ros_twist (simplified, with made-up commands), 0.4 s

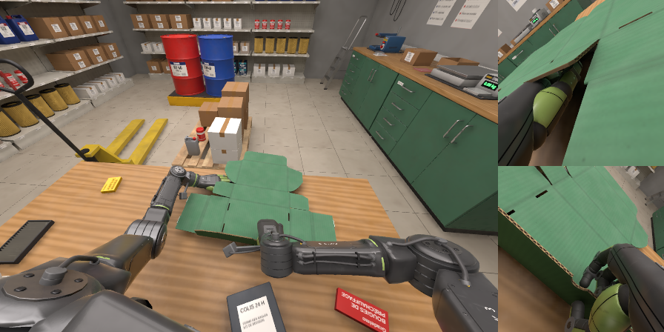R 360 69 847, 5 1 -100, 95 30 5, 10, tips 18 28 106, 19 62 108, 7 45 64, -10 43 57, -22 42 51. L 546 323 764, 15 -29 -94, -51 79 -33, 28, tips 56 -104 74, 26 -140 101, 5 -153 102, -18 -143 100, -39 -121 88. Base. Head 19 42. Camera 102 30 1420, 70 24 -67, 33 -94 0

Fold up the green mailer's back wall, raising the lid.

right_twist: {linear: {x: 0.000, y: 0.000, z: 0.000}, angular: {x: 0.00, y: 0.00, z: 0.00}}
right_gripper: {position: 0.019}
right_thumb: {thumb_x: 0.001, thumb_y: 0.004, thumb_z: 0.000}
right_index: {index_x: -0.001, index_y: 0.003, index_z: 0.000}
right_middle: {middle_x: 0.000, middle_y: 0.000, middle_z: 0.014}
right_ring: {ring_x: 0.000, ring_y: -0.006, ring_z: 0.011}
right_little: {little_x: 0.001, little_y: -0.004, little_z: 0.012}
left_twist: {linear: {x: 0.000, y: 0.000, z: 0.000}, angular: {x: 0.00, y: 0.00, z: 0.00}}
left_gripper: {position: 0.028}
left_thumb: {thumb_x: 0.000, thumb_y: 0.000, thumb_z: 0.000}
left_index: {index_x: 0.000, index_y: 0.000, index_z: 0.000}
left_middle: {middle_x: 0.000, middle_y: 0.000, middle_z: 0.000}
left_ring: {ring_x: 0.000, ring_y: 0.000, ring_z: 0.000}
left_little: {little_x: 0.000, little_y: 0.000, little_z: 0.000}
cmd_vel: {linear: {x: 0.000, y: 0.000}, angular: {z: 0.000}}
head: {pan: 0.00, tilt: 0.00}
